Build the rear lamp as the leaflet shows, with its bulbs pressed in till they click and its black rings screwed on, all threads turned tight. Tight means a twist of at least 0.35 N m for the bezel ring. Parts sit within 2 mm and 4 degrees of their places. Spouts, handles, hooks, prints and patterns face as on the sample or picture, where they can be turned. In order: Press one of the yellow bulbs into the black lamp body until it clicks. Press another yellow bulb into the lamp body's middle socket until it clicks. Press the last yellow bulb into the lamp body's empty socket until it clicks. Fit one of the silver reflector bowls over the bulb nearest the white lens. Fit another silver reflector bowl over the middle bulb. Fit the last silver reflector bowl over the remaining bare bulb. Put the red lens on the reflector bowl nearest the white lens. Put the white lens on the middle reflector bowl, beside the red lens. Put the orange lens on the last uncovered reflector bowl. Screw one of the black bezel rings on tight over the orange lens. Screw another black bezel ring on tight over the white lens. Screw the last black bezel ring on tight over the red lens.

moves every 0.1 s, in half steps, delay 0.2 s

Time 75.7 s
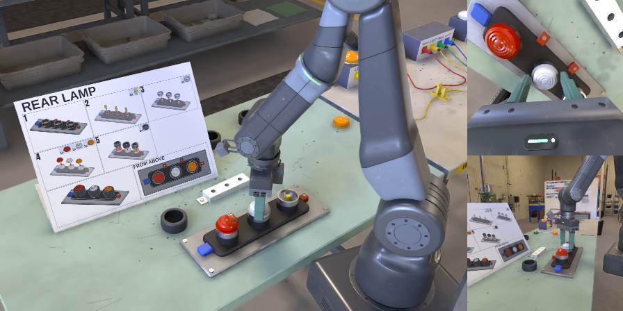C537 R517696462500600500510500599055e546554431

R527448541500500500512
R543464569
R552486588
R558502597
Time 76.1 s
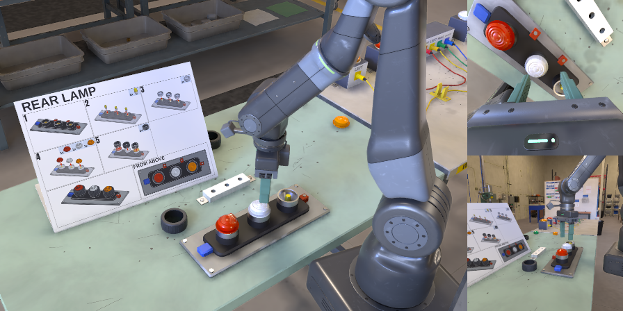C537 R522686470500600500510500599055e556551431

R560508598
R561512599
R561512599
R560512598
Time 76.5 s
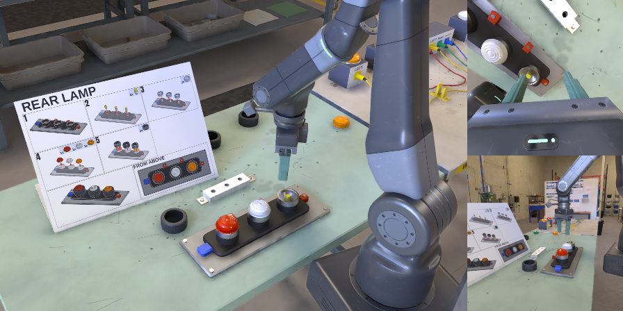C537 R534687491500600500510500599067e557553442

R560510598
R560510598
R560512598
R560512598
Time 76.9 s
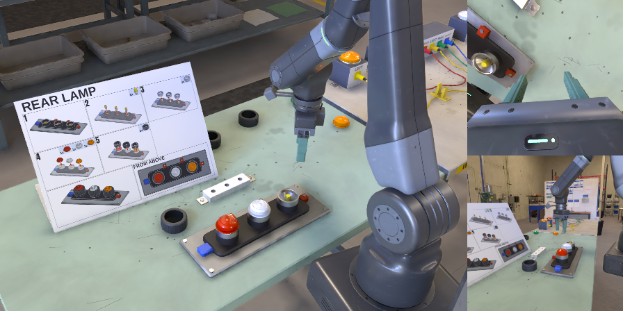C537 R547689512500600500510500599067e559557456

R558510599
R558510597
R558510597
R559510595
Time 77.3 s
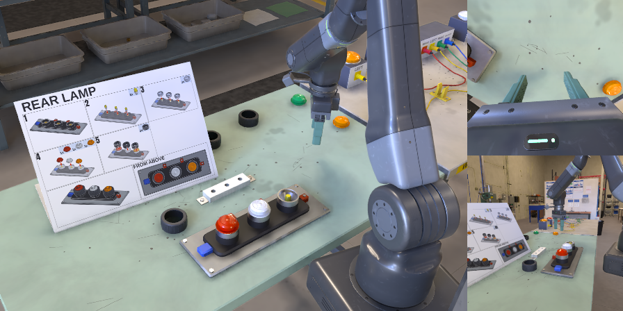C537 R559692533500600500510500599067e563564471

R559510595
R559510595
R557510595
R555516591
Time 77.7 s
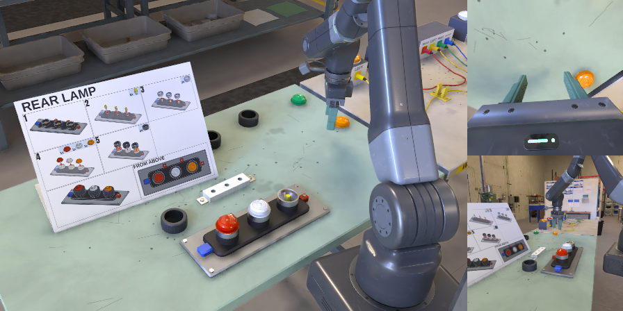C537 R572694554500600500510500599067e568573485

R549522583
R535528556
R517526529
R506514508
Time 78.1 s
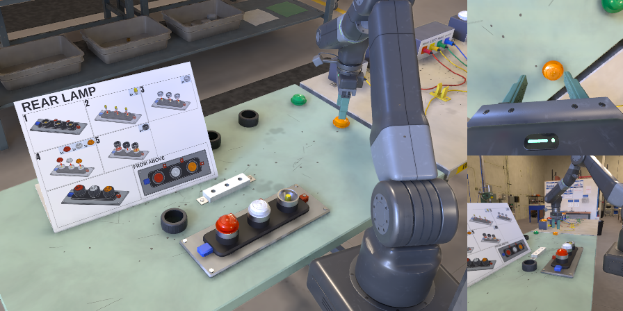C537 R583699571500600500510500599067e573585498

hold
hold
hold
hold
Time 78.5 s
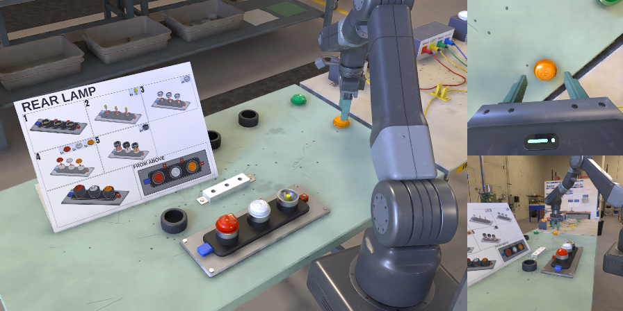C537 R583701573500600500510500599067e574586499

hold
R497498497
R496498496
hold
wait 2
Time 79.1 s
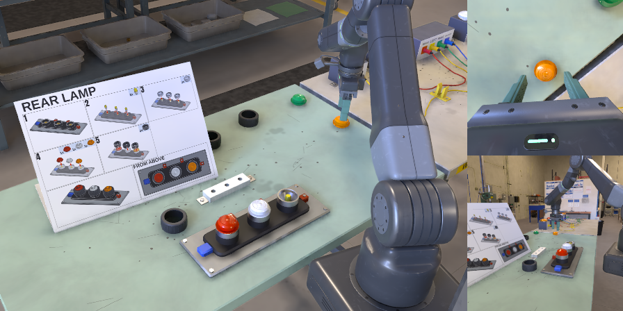C537 R583701572500600500510500599067e573586499

R501514499
R503530500
R503536500
R501530499
R500518497
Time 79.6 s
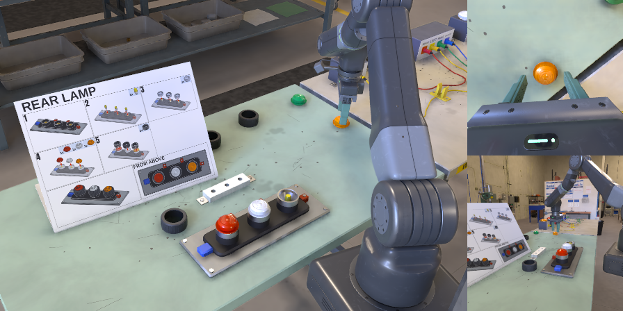C537 R583706573500600500510500599067e573589501

hold
hold
R500498497500500500469
hold
hold
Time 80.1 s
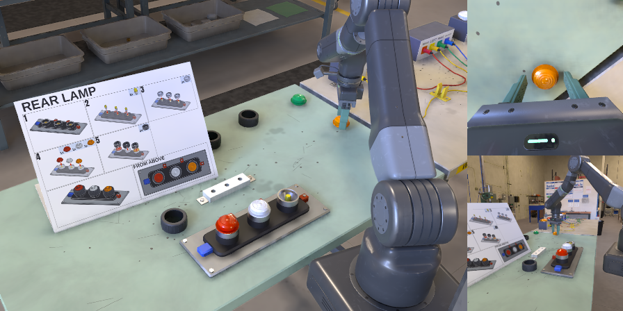C537 R583709573500600500510500599067e573590502

R499498499
hold
hold
hold
R500498497500500500494
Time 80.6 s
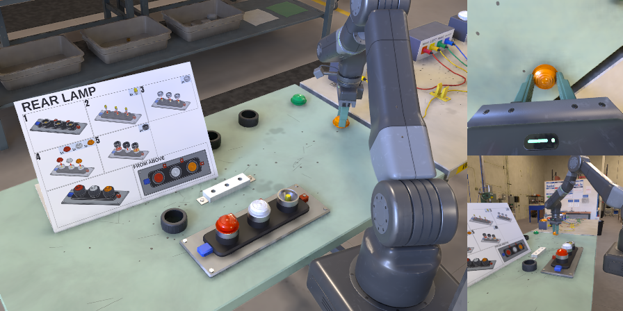C537 R583709573500600500510500599040e573590502

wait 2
R500484497
R497466494
R491442481
R483428463
R469436436
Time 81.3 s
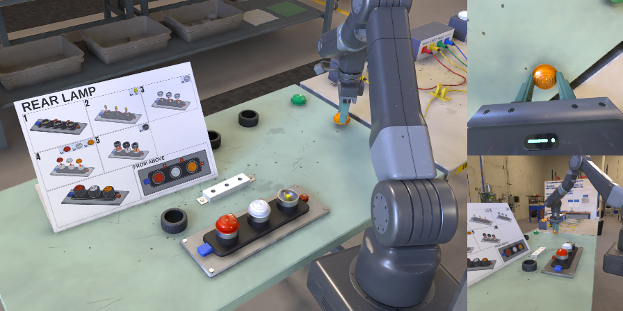C537 R583702571500600500510500599040e573586499

R457458417
R451478406
R450488403
R452492402
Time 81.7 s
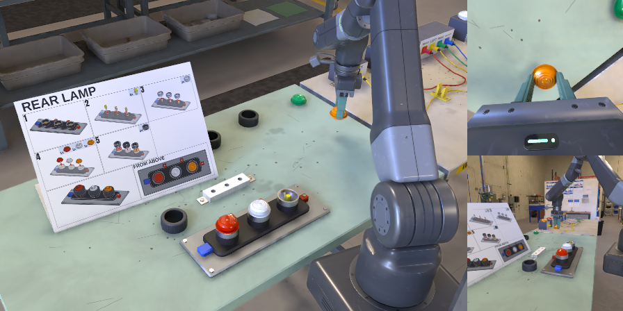C537 R575693555500600500510500599040e569573485

R452492402
R452494402
R452494402
R452492402
